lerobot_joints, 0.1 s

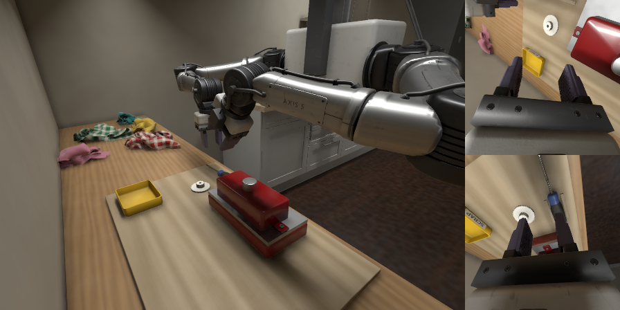R joints 81 51 -90 132 81 -88 4, 377 -189 148, 0 0 -100, -98 22 0, 38. L joints 80 34 -79 115 94 -59 78, 451 -3 237, -1 -64 -77, 0 77 -64, 58. Torso joints 376. Base. Camera 750 484 427, -52 -76 -40, -82 57 -3
{"right_j1.pos": 81.0, "right_j2.pos": 51.1, "right_j3.pos": -90.0, "right_j4.pos": 132.3, "right_j5.pos": 80.8, "right_j6.pos": -88.5, "right_j7.pos": 4.0, "right_grip.pos": 40, "left_j1.pos": 80.4, "left_j2.pos": 34.3, "left_j3.pos": -79.1, "left_j4.pos": 115.0, "left_j5.pos": 93.5, "left_j6.pos": -59.2, "left_j7.pos": 77.7, "left_grip.pos": 62, "t1.pos": 376.3, "forward.pos": 0.0, "left.pos": 0.0, "turn_left.pos": 0.0}

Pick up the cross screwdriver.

{"right_j1.pos": 76.7, "right_j2.pos": 53.7, "right_j3.pos": -93.0, "right_j4.pos": 133.5, "right_j5.pos": 74.9, "right_j6.pos": -85.4, "right_j7.pos": -4.7, "right_grip.pos": 40, "left_j1.pos": 78.2, "left_j2.pos": 31.1, "left_j3.pos": -78.5, "left_j4.pos": 112.7, "left_j5.pos": 91.4, "left_j6.pos": -55.3, "left_j7.pos": 77.5, "left_grip.pos": 62, "t1.pos": 376.6, "forward.pos": 0.0, "left.pos": 0.0, "turn_left.pos": 0.0}
